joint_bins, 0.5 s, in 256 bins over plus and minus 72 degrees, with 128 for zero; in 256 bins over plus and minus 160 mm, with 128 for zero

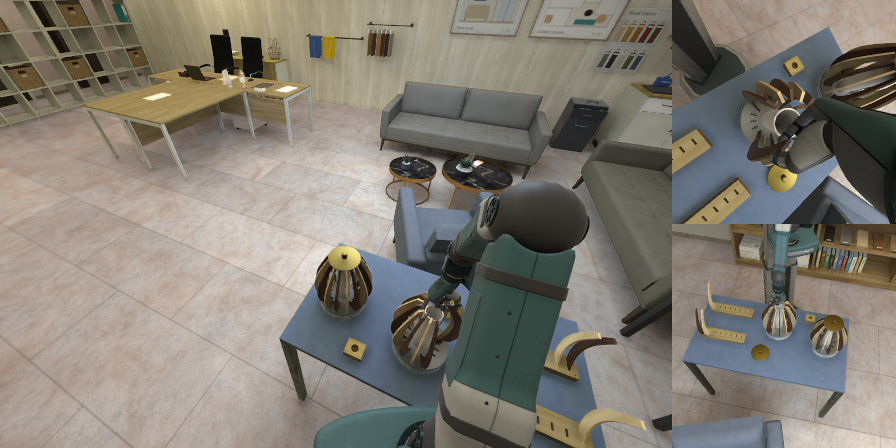R joints 25 33 115 32 -101, 430 -215 1093, -15 -58 -80, 21 77 -60, 3, tips 15 33 124, 15 63 125, 5 40 64. Torso joints 861. Base. Camera 24 168 1820, 75 -4 -66, -6 -100 0

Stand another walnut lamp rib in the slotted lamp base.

127 129 128 126 130 0 128 128 128 128 128 128 128 128 128 128 128 128 128
